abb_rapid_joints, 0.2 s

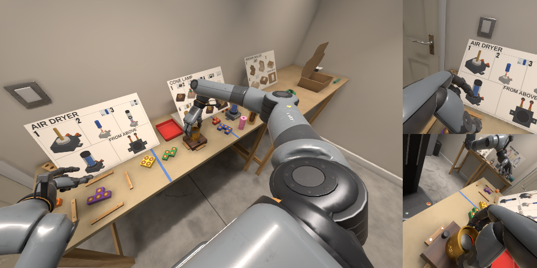R joints 60 65 -62 72 123 -81 -89, 587 -304 88, 1 0 -100, -21 98 -1, 52, tips 16 10 124, 27 80 125, 6 78 125, -13 40 66. L joints -2 38 -21 136 3 -67 99, 537 177 170, 46 -56 -69, -77 -63 -1, 29, tips 16 -15 123, 26 -77 125, 6 -44 74, -13 -40 66. Torso joints 699. Base. Head -33 45. Camera 118 -45 596, 59 -39 -71, -55 -84 0
T_ROB_R: MoveAbsJ [60.5,64.6,-61.5,71.9,122.9,-80.6,-88.7], vmax, fine, tool0;
T_ROB_R: g_MoveTo 52.2;
T_ROB_R: Set_thumb [16.3,10.3,123.8];
T_ROB_R: Set_index [26.5,79.7,124.6];
T_ROB_R: Set_middle [5.6,78.4,124.7];
T_ROB_R: Set_ring [-13.1,40.3,65.5];
T_ROB_L: MoveAbsJ [-1.7,38.2,-21.5,136.0,2.6,-67.4,99.4], vmax, fine, tool0;
T_ROB_L: g_MoveTo 29.0;
T_ROB_L: Set_thumb [16.3,-15.0,123.4];
T_ROB_L: Set_index [26.3,-77.1,124.8];
T_ROB_L: Set_middle [5.6,-43.8,74.4];
T_ROB_L: Set_ring [-13.1,-40.4,66.2];
Set_torso [698.6];
Set_base [0.0,0.0,0.0];
Set_head [-33.3,44.9];

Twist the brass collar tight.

T_ROB_R: MoveAbsJ [57.1,75.0,-63.3,86.3,123.0,-60.2,-65.8], vmax, fine, tool0;
T_ROB_R: g_MoveTo 36.2;
T_ROB_R: Set_thumb [18.3,37.7,119.3];
T_ROB_R: Set_index [25.6,66.8,122.6];
T_ROB_R: Set_middle [5.6,64.4,120.8];
T_ROB_R: Set_ring [-13.1,40.3,62.6];
T_ROB_L: MoveAbsJ [-1.6,38.2,-21.4,136.2,2.8,-67.7,99.4], vmax, fine, tool0;
T_ROB_L: g_MoveTo 28.6;
T_ROB_L: Set_thumb [16.4,-14.9,123.4];
T_ROB_L: Set_index [26.0,-77.0,124.8];
T_ROB_L: Set_middle [5.6,-43.8,73.9];
T_ROB_L: Set_ring [-13.3,-40.6,66.3];
Set_torso [697.2];
Set_head [-33.1,44.9];
